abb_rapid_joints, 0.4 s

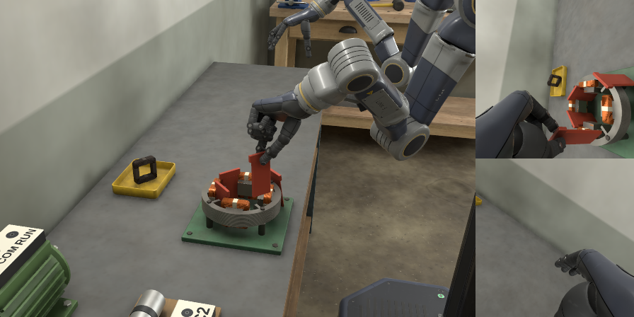R joints 44 24 -13 106 39 -92 -20, 487 -314 1001, 13 19 -97, 98 14 16, 96, tips 15 -12 123, 21 106 124, 4 106 125, -13 107 122, -28 104 102. L joints -3 23 51 113 22 -102 -94, 446 375 983, 36 35 -87, -72 70 -1, 0, tips 15 -37 124, 17 -53 126, 7 -43 65, -9 -41 58, -21 -40 53. Torso joints 638. Base. Camera 307 1178 1394, 20 -87 -46, -97 -23 1
T_ROB_R: MoveAbsJ [43.6,24.2,-13.1,106.2,38.7,-92.2,-20.4], vmax, fine, tool0;
T_ROB_R: g_MoveTo 96.0;
T_ROB_R: Set_thumb [14.9,-11.9,123.1];
T_ROB_R: Set_index [21.1,105.6,124.2];
T_ROB_R: Set_middle [3.9,106.2,125.3];
T_ROB_R: Set_ring [-12.5,106.7,121.6];
T_ROB_R: Set_little [-28.2,104.3,102.2];
T_ROB_L: MoveAbsJ [-3.2,23.2,51.3,113.2,22.4,-101.9,-94.2], vmax, fine, tool0;
T_ROB_L: g_MoveTo 0.0;
T_ROB_L: Set_thumb [15.2,-36.9,124.0];
T_ROB_L: Set_index [16.6,-52.8,125.6];
T_ROB_L: Set_middle [6.6,-43.5,64.9];
T_ROB_L: Set_ring [-9.4,-40.7,57.6];
T_ROB_L: Set_little [-21.1,-40.1,52.6];
Set_torso [637.7];
Set_base [0.0,0.0,0.0];

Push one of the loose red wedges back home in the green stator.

T_ROB_L: MoveAbsJ [-6.9,20.7,51.6,111.8,24.5,-96.2,-91.5], vmax, fine, tool0;
T_ROB_L: g_MoveTo 0.4;
T_ROB_L: Set_thumb [16.4,-47.2,120.6];
T_ROB_L: Set_index [17.8,-42.6,122.0];
T_ROB_L: Set_middle [6.6,-44.4,63.3];
T_ROB_L: Set_ring [-10.3,-42.3,55.7];
T_ROB_L: Set_little [-21.4,-41.5,50.6];
Set_base [0.0,-0.2,0.0];
